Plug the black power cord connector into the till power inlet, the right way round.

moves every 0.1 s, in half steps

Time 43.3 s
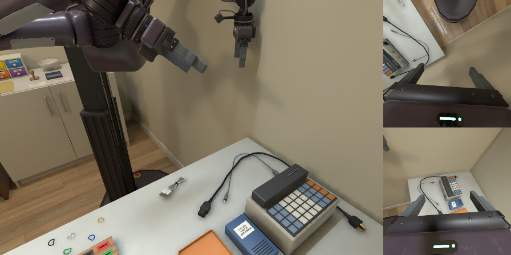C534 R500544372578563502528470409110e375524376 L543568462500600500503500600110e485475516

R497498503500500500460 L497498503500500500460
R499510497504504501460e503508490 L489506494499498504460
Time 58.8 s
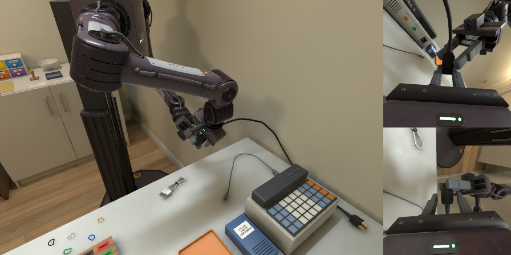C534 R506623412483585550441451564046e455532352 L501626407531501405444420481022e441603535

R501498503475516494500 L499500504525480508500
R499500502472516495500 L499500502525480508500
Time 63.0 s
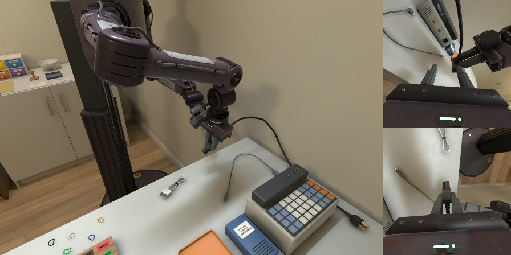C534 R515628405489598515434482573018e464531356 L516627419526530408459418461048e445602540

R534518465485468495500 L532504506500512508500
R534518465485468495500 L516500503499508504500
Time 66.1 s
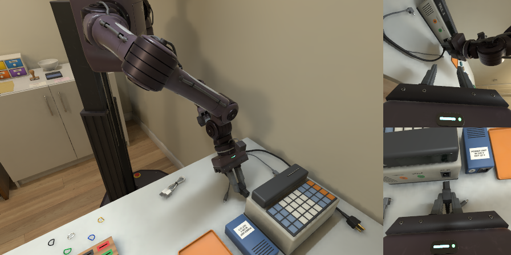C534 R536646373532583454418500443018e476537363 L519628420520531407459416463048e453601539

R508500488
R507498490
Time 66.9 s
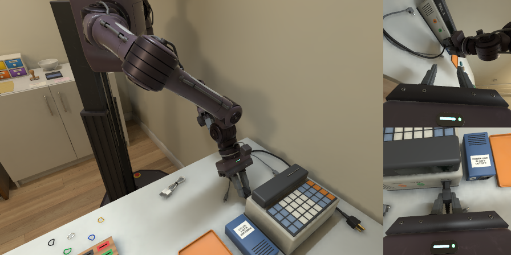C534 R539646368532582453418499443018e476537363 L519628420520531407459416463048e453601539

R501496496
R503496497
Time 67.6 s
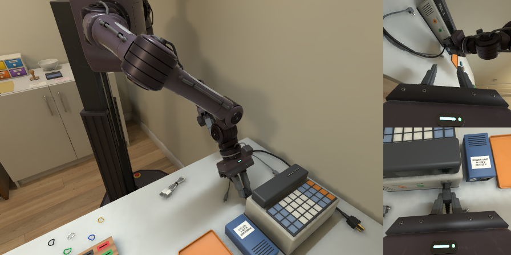C534 R540646367531583454418499443018e476536363 L519628420520531407459416464048e453601539

R512496481
R515496479
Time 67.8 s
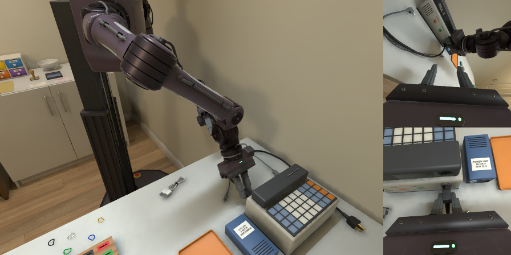C534 R540646366531583454418499443018e475536362 L519628420520531407459416464048e453601539

R515496478
R516496476
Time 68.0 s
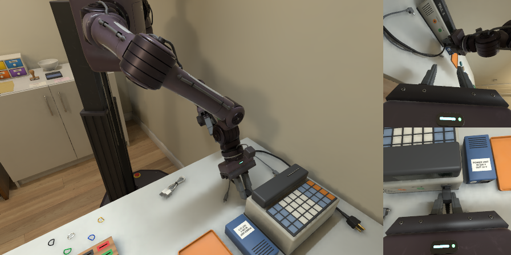C534 R540646366531583454418499443018e475536362 L519627420520531407459416464048e453601539

R519496472
R520496471
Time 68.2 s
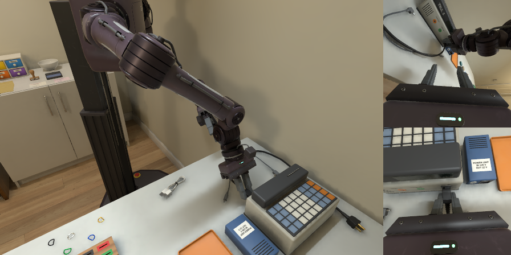C534 R541646366530584455418499443018e475536362 L519627420520530407459416464048e453601539

L501502498
R515496479495500494500
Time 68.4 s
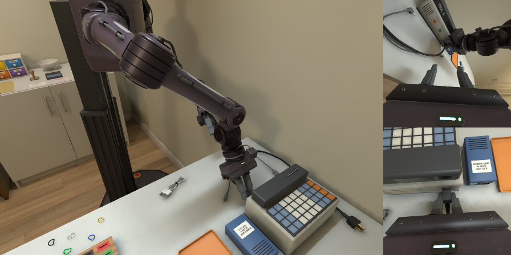C534 R541646365530584455418499443018e475536362 L519627420520530407459416464048e453601539

R511496487
R504498493
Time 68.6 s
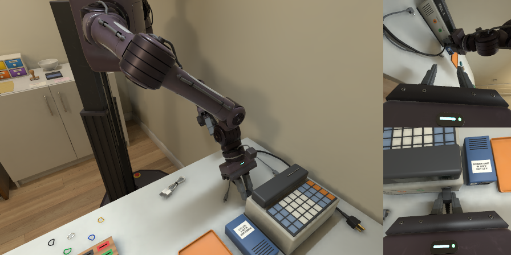C534 R541646365531583454418499443018e475536362 L519628420520531407459416464048e453601539

R504498495
L497498501
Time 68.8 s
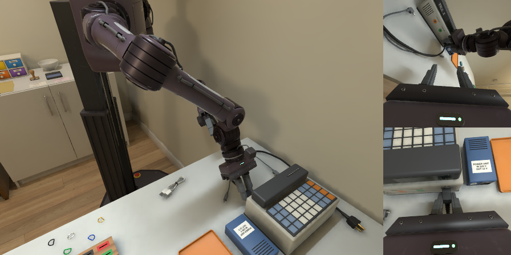C534 R541646365532583454418499443018e475536362 L520628420520531407459416464048e453601539

hold
L497498501
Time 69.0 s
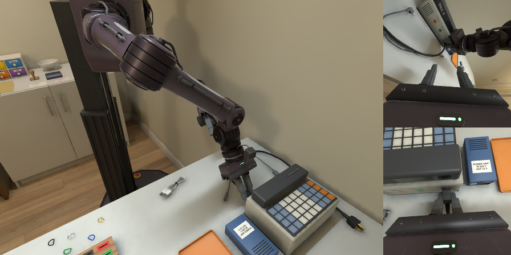C534 R541646365532583454418499443018e475536362 L519628420520531407459416463048e453601539

hold
R499498502
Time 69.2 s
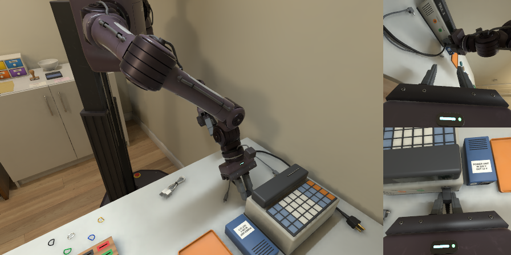C534 R541646365532583453418499443018e475536362 L519628420520531407459416463048e453601539

R496498507
R493498508
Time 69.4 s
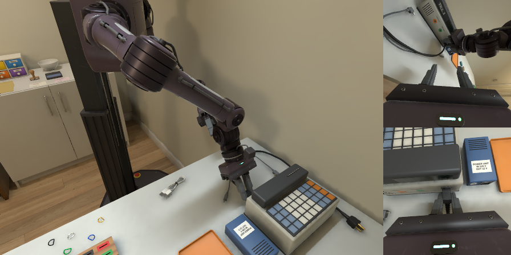C534 R541646365532582453418500443018e475537362 L520628419520531407459416463048e453601539

hold
hold
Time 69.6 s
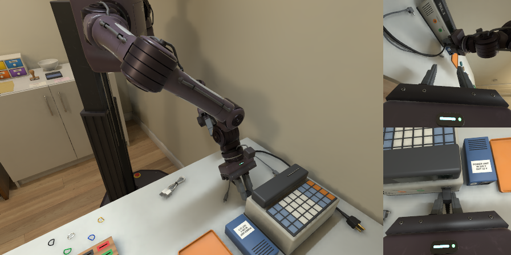C534 R541646365532582453418500443018e475537362 L520628419520531407459416463048e453601539

R496498507500500500530
R497498503
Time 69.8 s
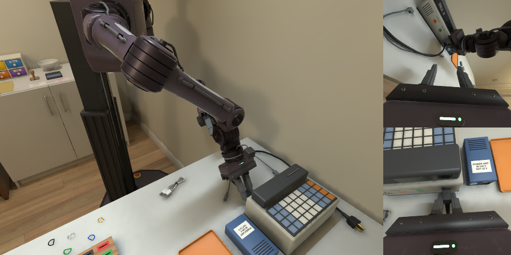C534 R541646365532582452418500443018e475537362 L519628420520531407459416463048e453601539

hold
hold
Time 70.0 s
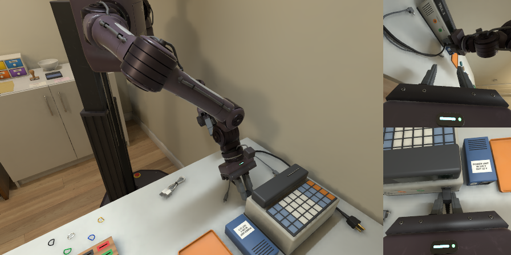C534 R541647365532582453418500443020e475537362 L519628420520531407459416463048e453601539

hold
R497496503 L499498502
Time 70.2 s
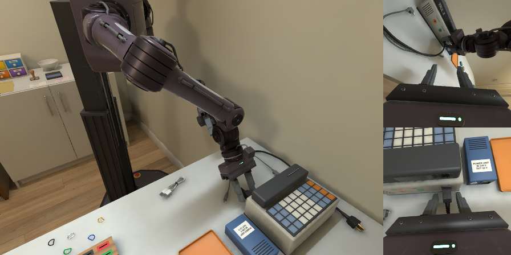C534 R541646366532582453418500443048e475537362 L519628420520531407459416463048e453601539

R493486508
R489474515
